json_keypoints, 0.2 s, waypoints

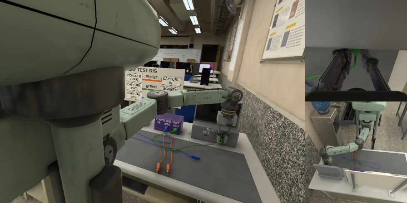R 760 -372 50, 2 1 -100, 3 -100 0, 19. Base. Camera 7 -247 435, 90 33 -28, 36 -93 5
{"arm": {"points": [758.0, -372.9, 169.9, 759.9, -352.9, 50.0, 760.9, -391.6, 49.8]}, "base": [0.0, 0.0, 0.000]}

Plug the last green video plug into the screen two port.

{"arm": {"points": [758.1, -373.1, 168.9, 759.7, -346.3, 49.1, 761.1, -398.2, 48.7]}, "base": [-0.3, 0.0, 0.000]}
